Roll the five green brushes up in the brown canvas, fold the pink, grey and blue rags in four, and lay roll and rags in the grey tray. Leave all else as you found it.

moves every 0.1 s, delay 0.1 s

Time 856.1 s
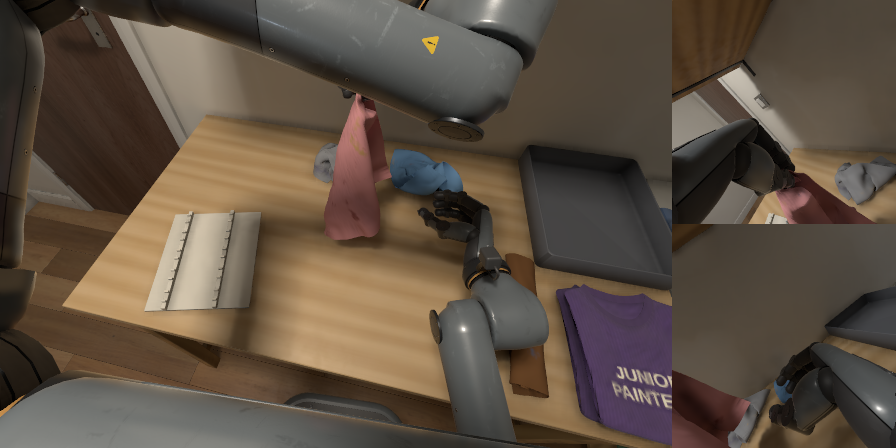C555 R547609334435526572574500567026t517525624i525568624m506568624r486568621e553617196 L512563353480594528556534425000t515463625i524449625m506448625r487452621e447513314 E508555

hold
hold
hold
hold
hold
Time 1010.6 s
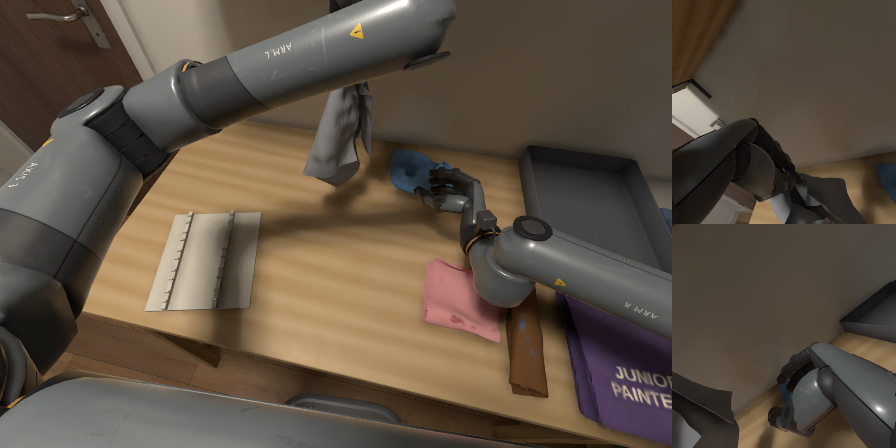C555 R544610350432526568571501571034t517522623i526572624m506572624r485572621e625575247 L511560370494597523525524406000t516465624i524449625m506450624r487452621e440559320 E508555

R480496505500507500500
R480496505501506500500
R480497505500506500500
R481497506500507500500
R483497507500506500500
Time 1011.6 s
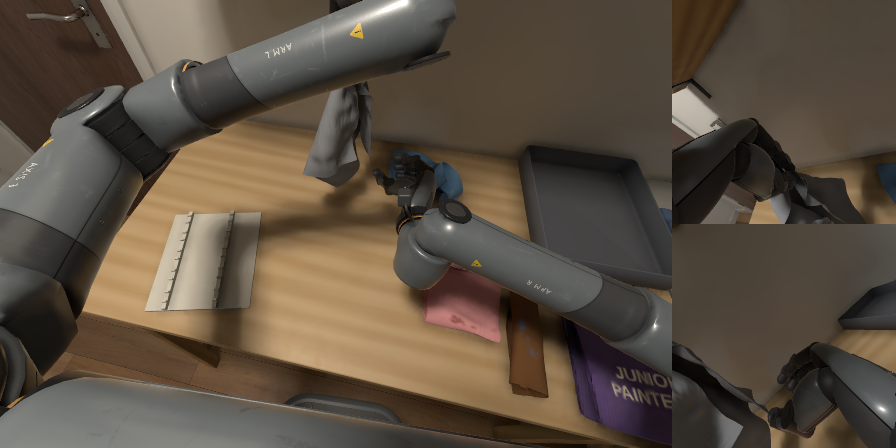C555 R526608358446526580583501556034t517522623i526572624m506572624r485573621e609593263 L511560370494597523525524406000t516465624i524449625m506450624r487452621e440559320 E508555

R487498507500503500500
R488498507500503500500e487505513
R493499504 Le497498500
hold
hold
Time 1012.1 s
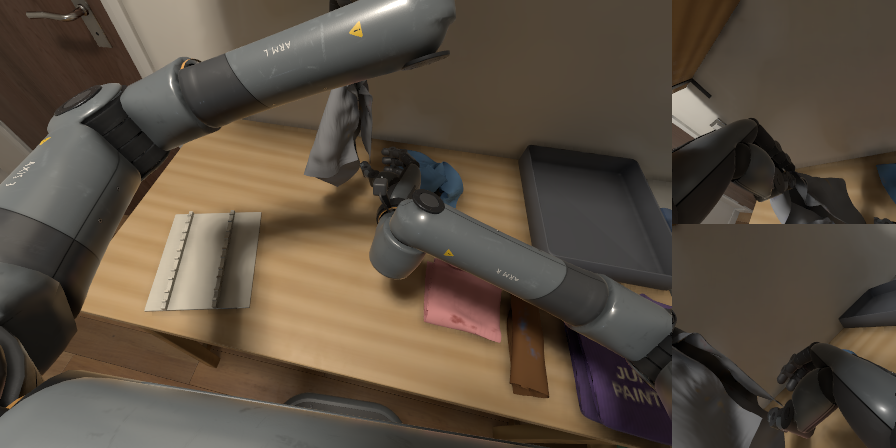C555 R522607361449526582585500553034t517522623i526572624m506572624r485573621e604595268 L511560370494597523525524406000t516465624i524449625m506450624r487452621e440558320 E508555

R500500500
hold
hold
hold
hold
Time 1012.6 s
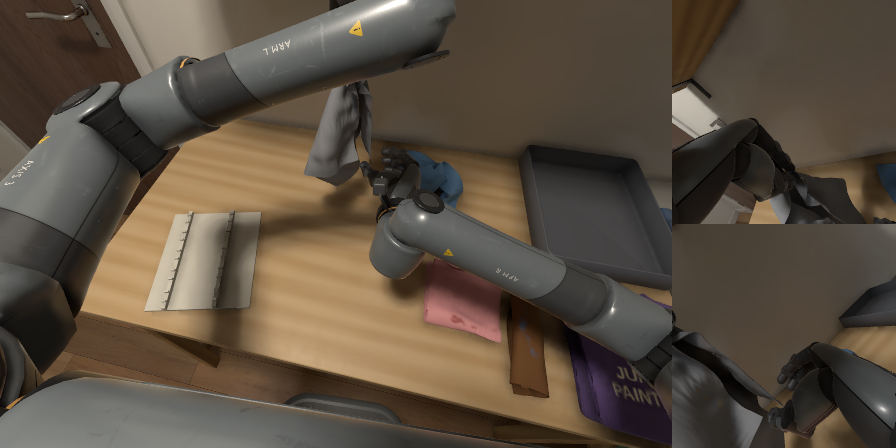C555 R522607361449526582585500553034t517522623i526572624m506572624r485573621e603595268 L511560370494597523525524406000t516465624i524449625m506450624r487452621e440558320 E508555

hold
hold
hold
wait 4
R501500502
R501500505
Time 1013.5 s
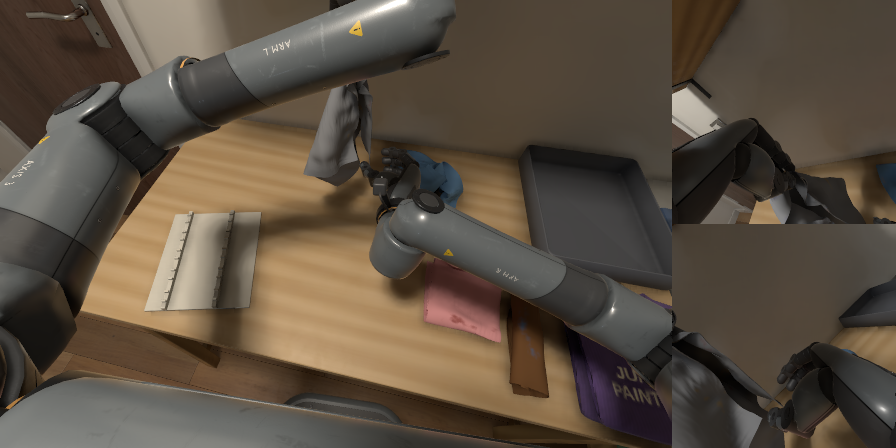C555 R522607361449526582585500553034t517522623i526572624m506572624r485573621e603595268 L511560370494597523525524406000t516465624i524449625m506450624r487452621e440558320 E508555

R501500507
R501500507
R501500507
R501500506
R498500506
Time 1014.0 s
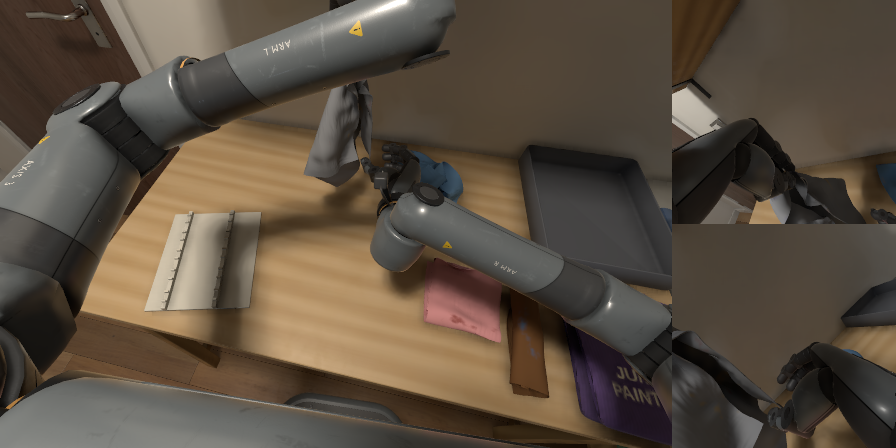C555 R523607365449526582585500553034t517522623i526572624m506572624r485573621e603594269 L511560370494597523525524406000t516465624i524449625m506450624r487452621e440558320 E508555

R495500507
R494500507
R495500507
R495499507
R495500506
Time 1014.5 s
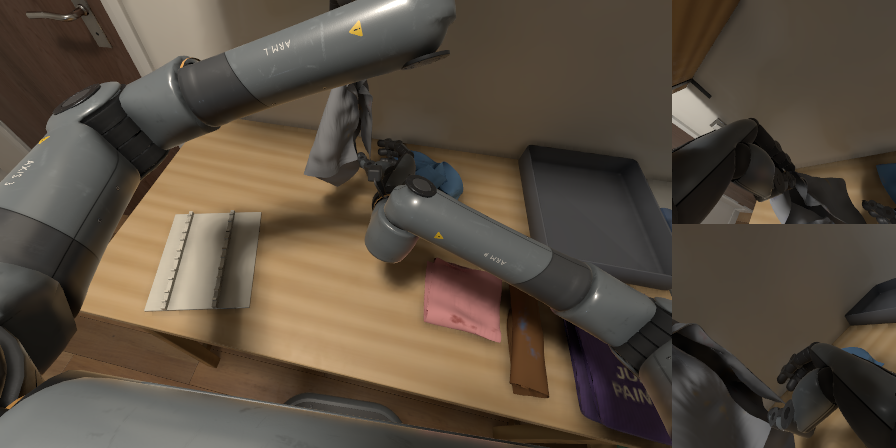C555 R520607368449526582585501553034t517522623i526572624m506572624r485573621e599595272 L511560370494597523525524406000t516465624i524449625m506450624r487452621e440558320 E508555

R496500503
R499500501
hold
hold
hold
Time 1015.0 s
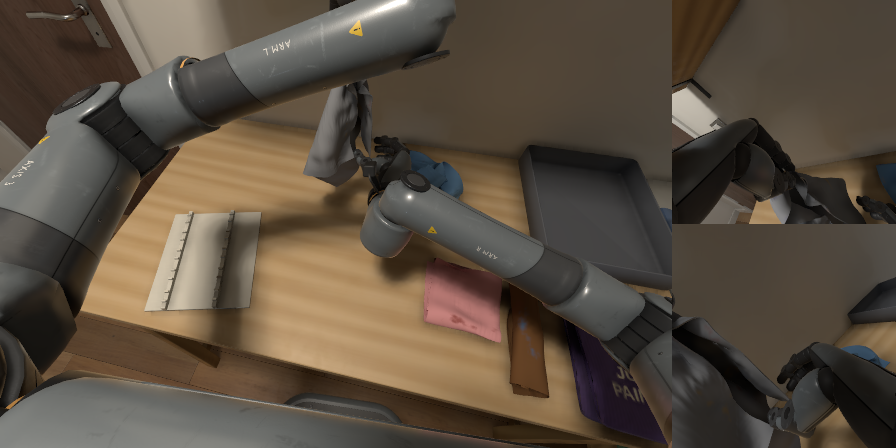C555 R519607370449526582585500553034t517522623i526572624m506572624r485573621e598595273 L511560370494597523525524406000t516465624i524449625m506450624r487452621e440558320 E508555

hold
Rt500505500i500496500m500495500r501494500
hold
Rt500505500i500496500m500495500r501494499
Rt500504500i500496500m500495500r501494499
Rt500503500i500496500m500495500r501494500
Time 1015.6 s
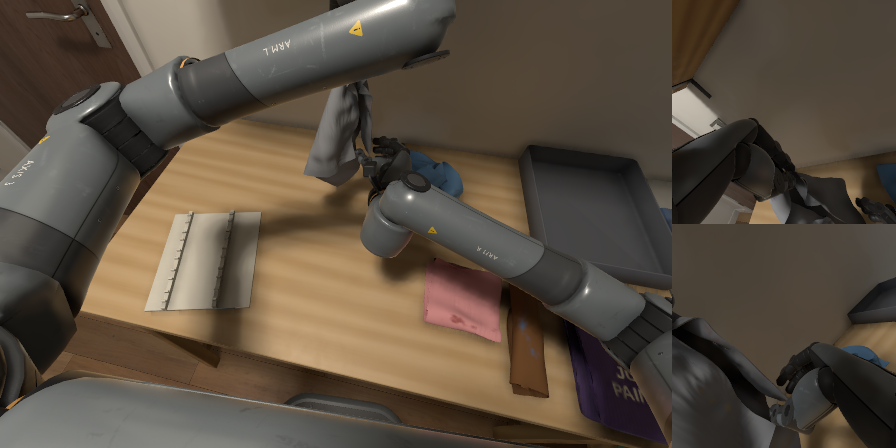C555 R519607370449526582585500553023t517527623i525567624m506566625r486565621e598595273 L511560370494597523525524406000t516465624i524449625m506450624r487452621e440558320 E508555

Rt500503500i500496500m500495500
Rt500504500i500496500m500495500r500495500
Rt500504500i500496500m500495500r500494500
Rt500504500i500496500m500495500r500494500
Rt500504500i500495500m500495500r500495500
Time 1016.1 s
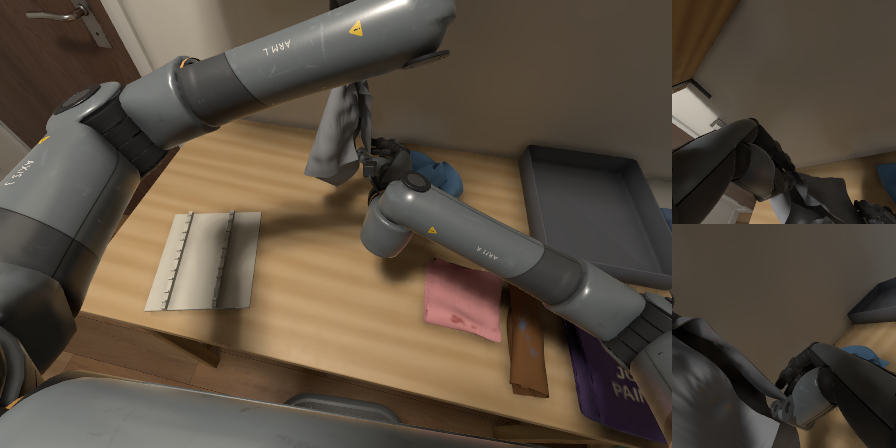C555 R519607370449526582585500553011t517532624i525561625m506558625r487557621e598595273 L511560370494597523525524406000t516465624i524449625m506450624r487452621e440558320 E508555

Rt500504500i500495500m500495500r500495500
Rt500504500i500495500m500495500
Rt500504500i500495500m500495500r500495500
Rt500504500i500495500m500495500r500495500
Rt499505500i499495500m500495500
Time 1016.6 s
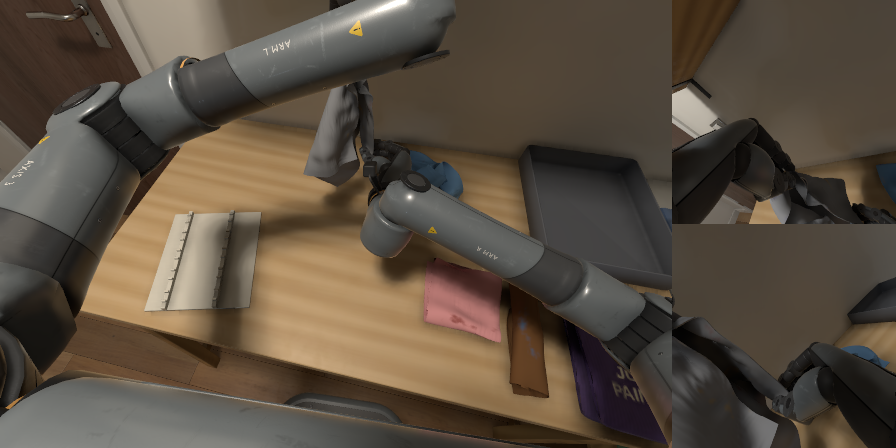C555 R519607370449526582585500553000t517537624i524555625m506551625r487550621e598595273 L511560370494597523525524406000t516465624i524449625m506450624r487452621e440558320 E508555

Ri499494499
Rt500507499i499494498
Rt501508498m500496498
Rt502513496i499494498m500494497
Rt503518494i499491497m500493496
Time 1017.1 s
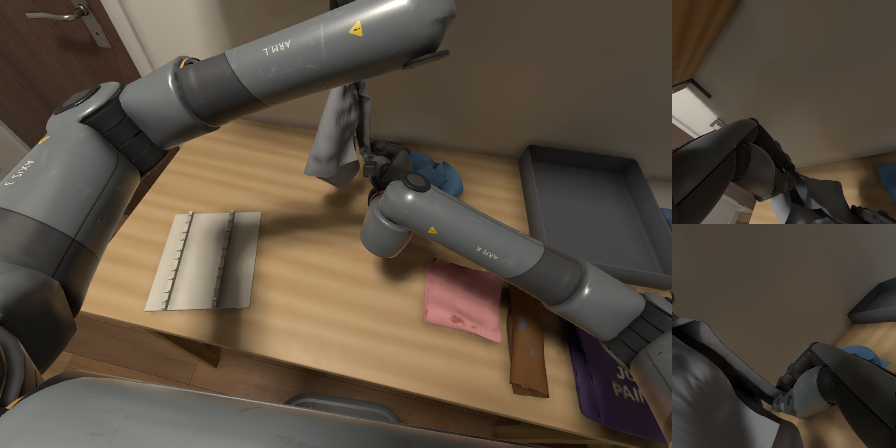C555 R519607370449526582585500553000t516537625i524551625m506550626r487548621e598595273 L511560370494597523525524406000t516465624i524449625m506450624r487452621e440558320 E508555

hold
hold
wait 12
R501500499505498498500 L497501500501505500500
R503500499509496497500 L493503500501511500500
R503500499511495497500 L491503501501513500500
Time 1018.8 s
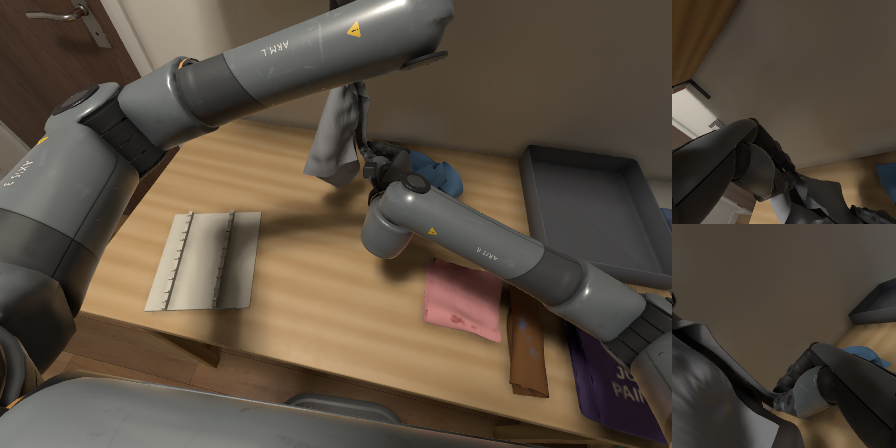C555 R519607370447523582584496555000t516538624i524551625m506550626r487548621e600595271 L510560370495597524520524405000t516465624i524449625m506450624r487452621e436559319 E508555

R503499499511495496500 L492503501501513500500
R504500498511496496500 L492503501501513500500
R504500498511496497500 L493503501501513500500
R504500499511495497500 L492503501501513499500
R504500499510495496500e505497497 L492504501501512499500e477503490
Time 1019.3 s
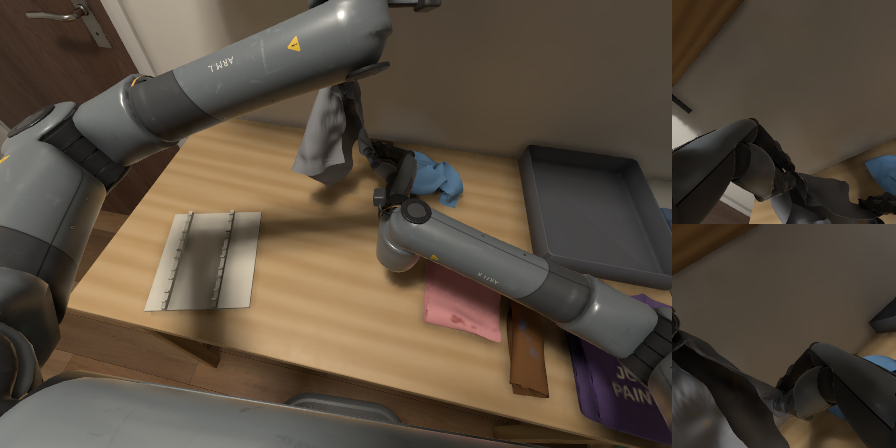C555 R521607369442510581578479559000t516538624i524551625m506550626r487548621e603596267 L506562371501597526495526404000t516465624i524449625m506450624r487452621e424563315 E508555

R504497499508494495500 L492504501502512499500
R505495498507492493500 L491504500502512500500
R507494497506491493500 L491505500502511500500
R507493498506491493500 L491505500502511499500
R507493498506492493500 L491505501502511499500
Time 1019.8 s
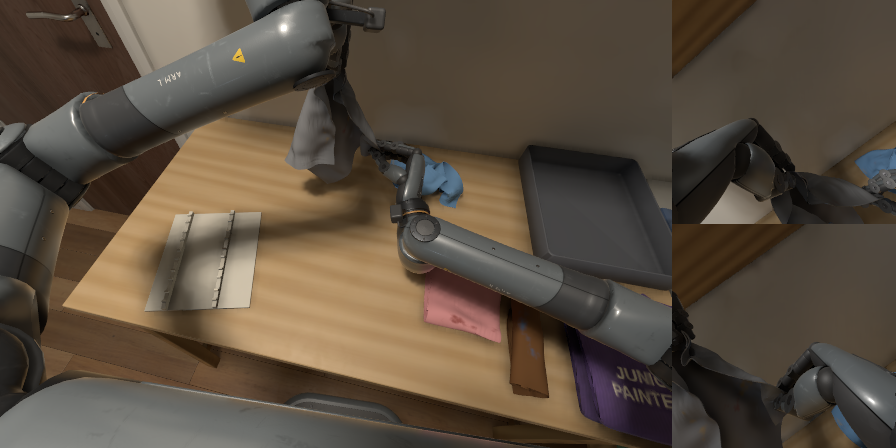C555 R524605368431506573566462565000t516538624i524551625m506550626r487548621e609590265 L502565371508596528474529408000t516465624i524449625m506450624r487452621e412566309 E508555

R507493498506492493500 L491505501502511499500
R506493498506491493500 L491505501501511499500
R506494498506491493500 L491505501501511499500
R507494498506491493500 L492505500502511499500
R507493498506491492500 L492505500502511499500
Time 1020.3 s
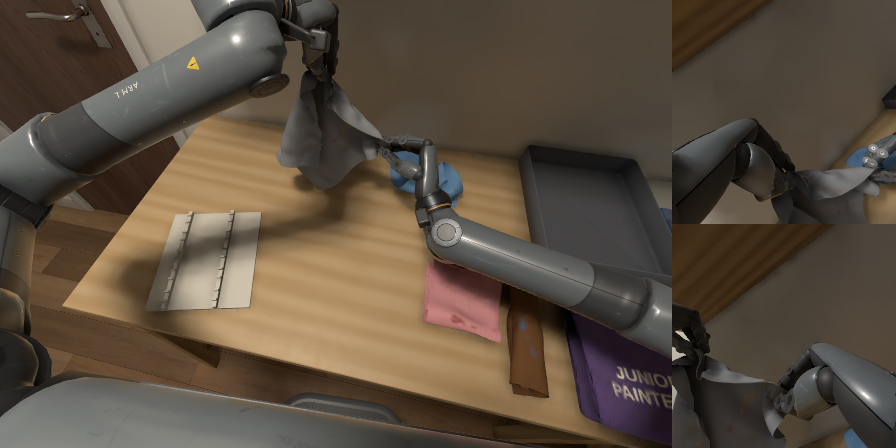C555 R527601366421508561548446569000t515538624i524551625m506550626r487548621e615584263 L497568372516595528455532417000t517465624i524449625m506451624r487452621e403568301 E508555

R506488498504491490500 L491508500502510499500
R505483497501491489500 L491511500502509498500
R505481497500491488500 L491513500502508498500
R505480497500491488500 L492513499502508498500
R505480498500490488500 L492513499502508498500
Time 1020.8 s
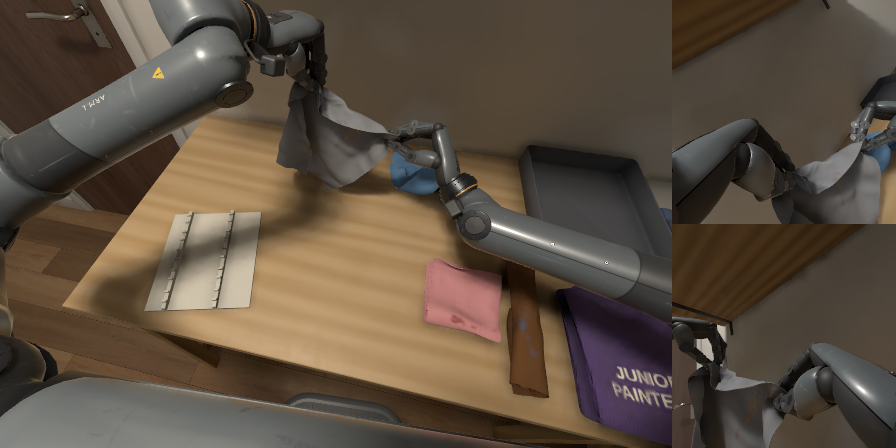C555 R530594364415523547524436573000t515539624i524551625m506550626r487548621e622571261 L493573372523593529442537427000t517465624i524449625m506451624r487452621e396570294 E508555

R504481498499490487500 L492512500502509498500
R504481498499490487500 L492513500502509498500
R503482497500491488500 L492512500502507498500e490497488
R502489498500495493500 L495507500502504499500
hold
